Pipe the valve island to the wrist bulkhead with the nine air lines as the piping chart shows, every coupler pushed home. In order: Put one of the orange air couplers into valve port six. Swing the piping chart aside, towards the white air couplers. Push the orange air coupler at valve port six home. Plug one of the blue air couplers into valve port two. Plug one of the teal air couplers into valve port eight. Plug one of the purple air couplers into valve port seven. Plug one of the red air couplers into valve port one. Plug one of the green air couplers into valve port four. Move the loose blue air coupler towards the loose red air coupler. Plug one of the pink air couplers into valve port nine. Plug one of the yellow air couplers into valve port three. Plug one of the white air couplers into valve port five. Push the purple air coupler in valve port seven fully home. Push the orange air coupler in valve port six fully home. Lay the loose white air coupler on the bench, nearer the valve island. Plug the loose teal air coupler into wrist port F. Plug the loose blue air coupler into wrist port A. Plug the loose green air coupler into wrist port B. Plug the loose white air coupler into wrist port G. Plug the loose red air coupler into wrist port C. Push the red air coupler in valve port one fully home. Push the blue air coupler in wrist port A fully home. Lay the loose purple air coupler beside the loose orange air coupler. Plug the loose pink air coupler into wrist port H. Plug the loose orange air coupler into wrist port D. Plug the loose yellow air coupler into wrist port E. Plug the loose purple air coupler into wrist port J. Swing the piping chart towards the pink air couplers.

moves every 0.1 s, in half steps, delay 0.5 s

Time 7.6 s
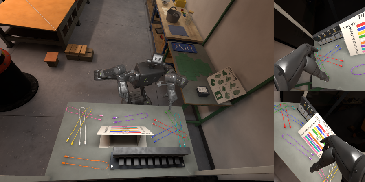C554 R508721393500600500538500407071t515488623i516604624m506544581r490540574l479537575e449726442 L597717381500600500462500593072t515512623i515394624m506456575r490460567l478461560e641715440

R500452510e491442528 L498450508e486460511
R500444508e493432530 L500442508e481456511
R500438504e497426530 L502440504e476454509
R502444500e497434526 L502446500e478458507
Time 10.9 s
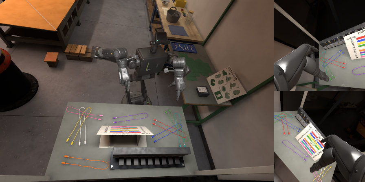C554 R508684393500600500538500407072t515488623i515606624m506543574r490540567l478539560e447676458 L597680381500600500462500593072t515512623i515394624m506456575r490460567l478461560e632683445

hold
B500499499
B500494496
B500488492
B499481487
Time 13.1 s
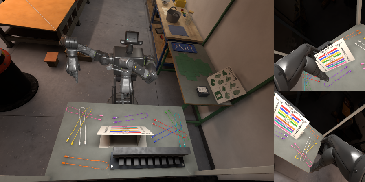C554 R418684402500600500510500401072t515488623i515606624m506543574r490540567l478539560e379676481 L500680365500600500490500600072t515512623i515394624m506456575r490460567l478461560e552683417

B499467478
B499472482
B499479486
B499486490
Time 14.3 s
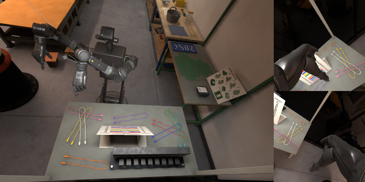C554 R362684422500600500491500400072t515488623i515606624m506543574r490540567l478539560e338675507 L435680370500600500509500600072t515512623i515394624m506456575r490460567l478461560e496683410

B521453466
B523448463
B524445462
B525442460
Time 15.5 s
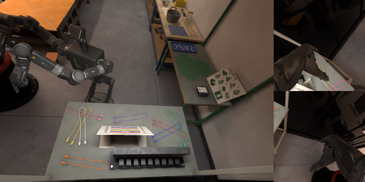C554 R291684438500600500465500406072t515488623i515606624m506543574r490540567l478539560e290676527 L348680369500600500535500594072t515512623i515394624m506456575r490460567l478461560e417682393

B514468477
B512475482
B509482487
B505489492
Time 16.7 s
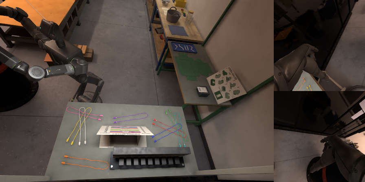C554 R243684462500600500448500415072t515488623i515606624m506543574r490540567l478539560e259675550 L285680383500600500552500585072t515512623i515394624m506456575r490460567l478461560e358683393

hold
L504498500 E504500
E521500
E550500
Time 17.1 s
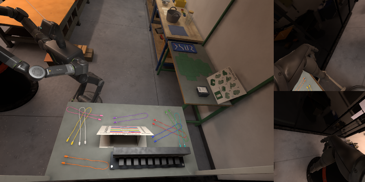C554 R242684462500600500448500415072t515488623i515606624m506543574r490540567l478539560e259676550 L285680384500600500552500585072t515512623i515394624m506456575r490460567l478461560e358683394

E584500
E615500
E636500
E647500
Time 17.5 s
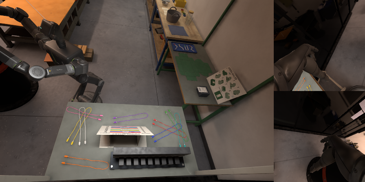C554 R243684462500600500448500415072t515488623i515606624m506543574r490540567l478539560e259676550 L286680383500600500552500585072t515512623i515394624m506456575r490460567l478461560e358683393

E646500
E632500
E605500
E570500
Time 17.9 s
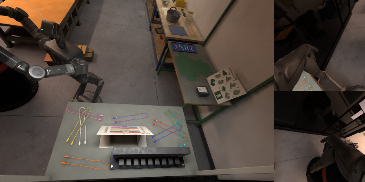C554 R242684462500600500448500415072t515488623i515606624m506543574r490540567l478539560e259676550 L285680384500600500552500585072t515512623i515394624m506456575r490460567l478461560e358683394

hold
hold
hold
hold
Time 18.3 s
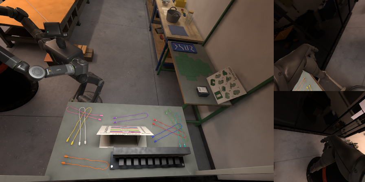C554 R243684462500600500448500415072t515488623i515606624m506543574r490540567l478539560e259676550 L285680384500600500552500585072t515512623i515394624m506456575r490460567l478461560e358683393

hold
hold
L505502496
L523514484502498501500t500494502i500505502e522508474
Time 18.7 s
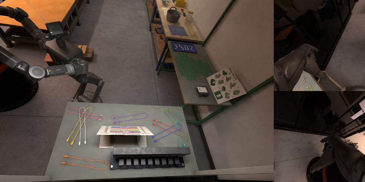C554 R243684462500600500448500415072t515488623i515606624m506543574r490540567l478539560e259676550 L285680384500600500552500585072t515512623i515394624m506456575r490460567l478461560e358683393

L544530467501496503500t500489502i500511502e548516448
L567546449502494504500t500489501i500511501e580524426
L579556438504494505500t500490499i500512496e596524423
L584560434505492506500t500492495i500510491e610520427
L584560437504492505500t499490490i500512484e617514439
L583560438504492505500t501488484i501511487e620508451
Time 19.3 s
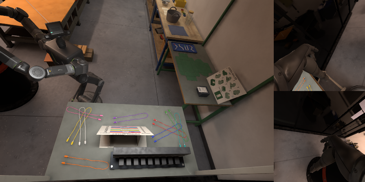C554 R242684462500600500448500415072t515488623i515606624m506543574r490540567l478539560e259676550 L286681383500600500552500585070t515511623i515396624m506456575r490460567l478461560e359683392

L584560437504494505500t501490487i501510492e621508461
L584560437504494505500t501489492i501510498e612520470
L586560435504492505500t501490497i501506499
L584562437504492505500t500496499i500504500
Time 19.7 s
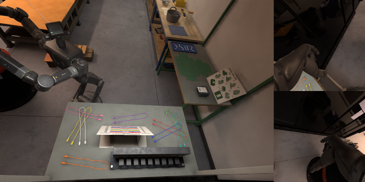C554 R243684462500600500448500415072t515488623i515606624m506543574r490540567l478539560e259676550 L300691372496600501548501588046t515496623i515414621m506456575r490460567l478461560e378688377

L584560434504492505500i500502500
L583562435503494507500t500501500
L583560435503494507500t500497500
L584562437503492507500t500499499i500502499m500500499r500500499
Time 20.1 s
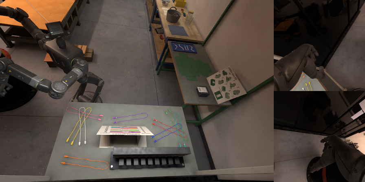C554 R242684462500600500448500415072t515488623i515606624m506543574r490540567l478539560e258676550 L316704360492600503544501590025t516482607i517428608m506456575r490460567l478461560e401691368

L584560437502492504500t500496499i501505498m500500498r500500498l501500498
L584560437501492506500t501500500i500501500m500500499r500500499l501500500
L584562434501492506500t500497500i500502500r500500499l500500499
L584562434503492507500t500500501i499497501m500500501r500500501l500500501
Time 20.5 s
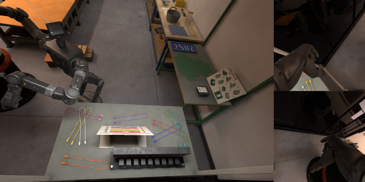C554 R243684462500600500448500415072t515488623i515606624m506543574r490540567l478539560e258676550 L332716347488599505539500592018t517477606i517432608m506456575r490460567l478461560e419701366

L583562435503492507500
L582560437503492507500i500498500
L582562437501492506500
L582560437501492506500
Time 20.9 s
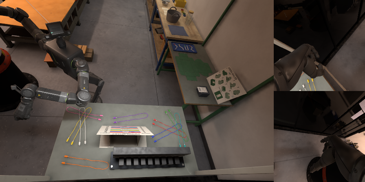C554 R243684462500600500448500415072t515488623i515606624m506543574r490540567l478539560e258676550 L348728335484599506534500594013t517474606i518435607m506456573r490460565l479461559e436710368

L583562435501492506500
L582560437501492506500e538508526
L583562435501492506500e530504520
L582562437501492506500
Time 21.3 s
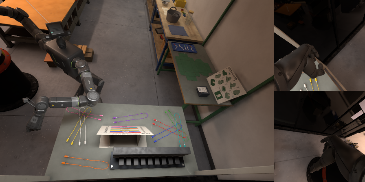C554 R243684462500600500448500415072t515488623i515606624m506543574r490540567l478539560e258676550 L364740322480598507529500596015t517474607i517433608m506457574r490460566l479461559e450716374

L582562437501492506500
L580560436500492507500
L580560436500492507500
L579564438501492506500
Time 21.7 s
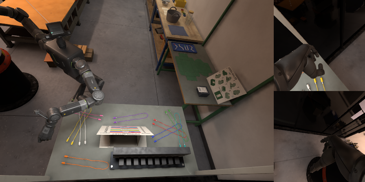C554 R243684462500600500448500415072t515488623i515606624m506543574r490540567l478539560e258676550 L380753310476597506524500597015t517474607i517433607m506457574r490460566l479461560e458719379

L577568441501492506500
L567578449498492506500
L555586458498492506500
L531582475
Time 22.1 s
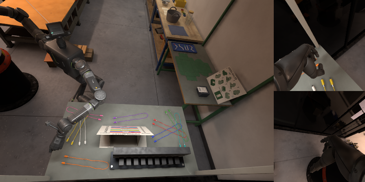C554 R243684462500600500448500415072t515488623i515606624m506543574r490540567l478539560e258676550 L396765297471596506519500598015t517474607i517433607m506457574r490460566l479461560e461721381

L511566491501496503500
L498538499
hold
hold
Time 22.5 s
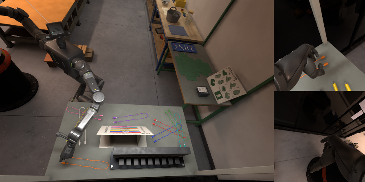C554 R243684462500600500448500415072t515488623i515606624m506543574r490540567l478539560e258676550 L411778285467594505514500599015t517474607i517433607m506457574r490460566l479461560e458727380

hold
L500498500
L497500501
L486508503
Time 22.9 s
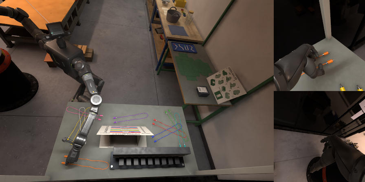C554 R243684462500600500448500415072t515488623i515606624m506543574r490540567l478539560e258676550 L415792282464593505512500599015t517474607i517433607m506457574r490460566l479461560e453733379

L469518506
L458530508498498499500
L458536508
L468536507e486508495
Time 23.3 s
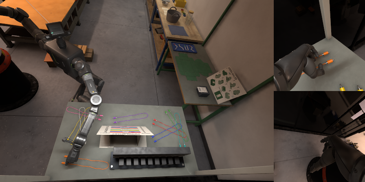C554 R243684462500600500448500415072t515488623i515606624m506543574r490540567l478539560e258676550 L415792282464593504511500599015t517474607i517433607m506457574r490460566l479461560e453733379

L483532503
L496522499
L497518501
L500508500
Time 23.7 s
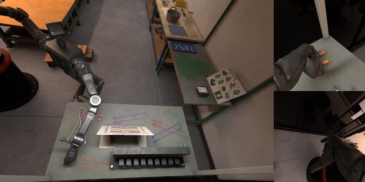C554 R243684462500600500448500415072t515488623i515606624m506543574r490540567l478539560e258676550 L409796283465593503511500599015t517474607i517433607m506457574r490460566l479461560e451734378

hold
hold
hold
hold
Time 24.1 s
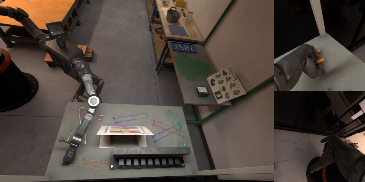C554 R243684462500600500448500415072t515488623i515606624m506543574r490540567l478539560e258676550 L406802284465593503511501599015t517474607i517433607m506457574r490460566l479461560e449736378

hold
L500496500
hold
hold
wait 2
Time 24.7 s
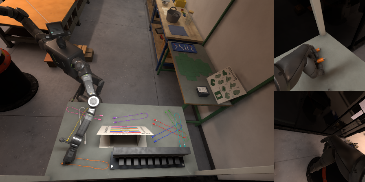C554 R243684462500600500448500415072t515488623i515606624m506543574r490540567l478539560e258676550 L406803284465593503510501599015t517474607i517433607m506457574r490460566l479461560e448737378

L497500501
hold
L499502502
L500504500
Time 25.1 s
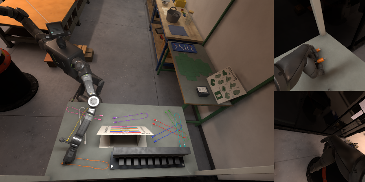C554 R243684462500600500448500415072t515488623i515606624m506543574r490540567l478539560e258676550 L406803284465593503510501599015t517474607i517433607m506457574r490460566l479461560e448737378

hold
L500502500
L499504502
hold
L500498500
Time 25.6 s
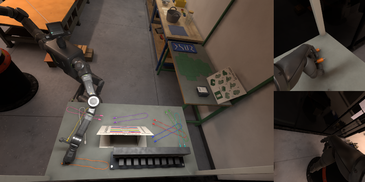C554 R243684462500600500448500415072t515488623i515606624m506543574r490540567l478539560e258676550 L406803284465593503510501599015t517474607i517433607m506457574r490460566l479461560e448737378

hold
hold
hold
hold
hold
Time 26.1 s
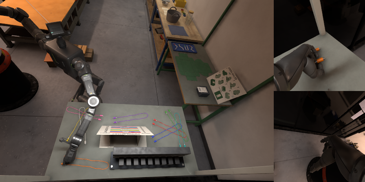C554 R243684462500600500448500415072t515488623i515606624m506543574r490540567l478539560e258676550 L406804284464593503510501599014t517474606i517433607m506457574r490460566l479461560e448737378

Lt500497499i500502500
L499500502t500495500i500505501
hold
Li501505500
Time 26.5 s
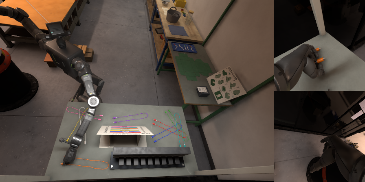C554 R243684462500600500448500415072t515488623i515606624m506543574r490540567l478539560e258676550 L406804284465593503511501599015t517474607i517433607m506457574r490460566l479461560e448737378

L500500500t500498500i501506500
Lt500498500i500506500
Lt500497500i500505500
Lt500499499i500503498
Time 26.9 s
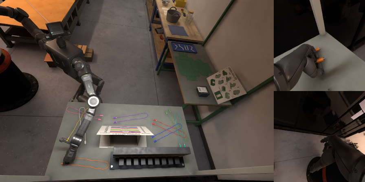C554 R243684462500600500448500415072t515488623i515606624m506543574r490540567l478539560e258676550 L406804284465593503510501599010t517471606i517436608m506457574r490460566l479461560e448737378

Lt501493496i502508495m500500498r500499498l500500498
Lt502487493i503513492m500500497r500500497
Lt501492496i502508495m500500497r500500497l501500497
L498494499t500496498i501505497m500500497r500500497
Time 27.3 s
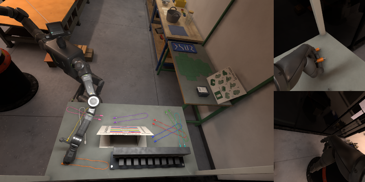C554 R243684462500600500448500415072t515488623i515606624m506543574r490540567l478539560e258676550 L406804284465593503510501599004t517468607i518442609m506457574r490460566l479461560e448737378

L498488499m500500497r500500497l501499498
L500478500i501506497m500500497r500500497l500500498
L499470502m500500497r500500497l500500498
L500460500
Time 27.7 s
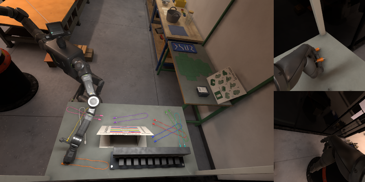C554 R243684462500600500448500415072t515488623i515606624m506543574r490540567l478539560e258676550 L406804284465593503510501599002t518466605i519443607m506457571r490460564l479461558e448737378

L500458500m500500497r500499497l500499498
L500470500
hold
Lm500499498r499499499l500499499
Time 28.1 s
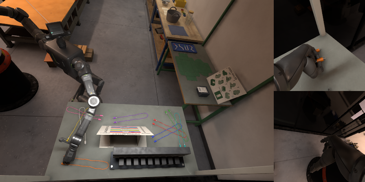C554 R243684462500600500448500415072t515488623i515606624m506543574r490540567l478539560e258676550 L406801284465593503510501599002t518466606i519442608m506456568r491460560l479460555e449737378

hold
hold
L499468502r500499499l500499499
L498434503499498502500
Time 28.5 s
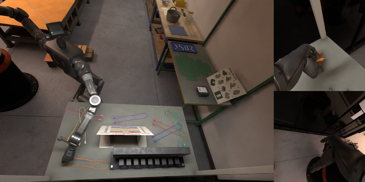C554 R243684462500600500448500415072t515488623i515606624m506543574r490540567l478539560e258676550 L406795284465594503510501599002t518466606i519442608m506456564r491459557l479460552e451733378

L498400513494494505500t501496497i501507496r500499499
L496388527487492508500
L494382537482488512500
L491380542479488517500t500495497i501508495
L490382544479486520500t500493496i502510494
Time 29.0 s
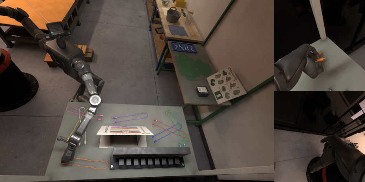C554 R243684462500600500448500415072t515488623i515606624m506543574r490540567l478539560e258676550 L406792284464593503510501599002t518466606i519442608m506455563r490458556l478458551e452733378

L491384545478486521500t500492496i502511494
L488386545478486521500t501490495i503512493
L490386546478488521500t501489494i503514492
L488386545477488523500t501488493i503514491
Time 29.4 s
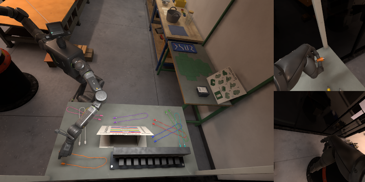C554 R243684462500600500448500415072t515488623i515606624m506543574r490540567l478539560e258676550 L405770288459591492503510599002t518466605i519442608m506455563r490457556l478458551e463724383

L490386544477488523500t501486493i503516491
L488388545477488523500
L488386545477490523500t501487494i502514492
L489388548477490523500t501489495i502513493m500499500r500499500
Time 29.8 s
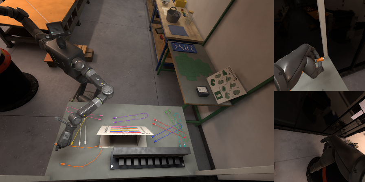C554 R243684462500600500448500415072t515488623i515606624m506543574r490540567l478539560e258676550 L403747297449582474492526596002t518466605i518443607m506455563r490457556l478458551e474716393

L489392548477490523500t502488494i502514492
L488392550477492523500t501492496i501510494
L486394553479492524500t501493497i502509495e511498515
L486394556479492524500t501494497i502508495
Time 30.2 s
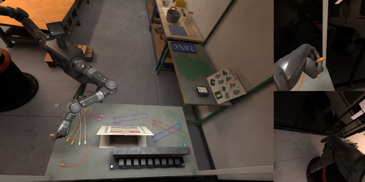C554 R243684462500600500448500415072t515488623i515606624m506543574r490540567l478539560e258676550 L401724305441568457479538590001t518466606i519443608m506455563r490457556l478458551e481710400

L485396558479494524500t501493496i502509495
L484398562478494521500t501491496i502511494
L483398564478494521500t500492496i501510494
L482400565478494521500t500493497i500509495
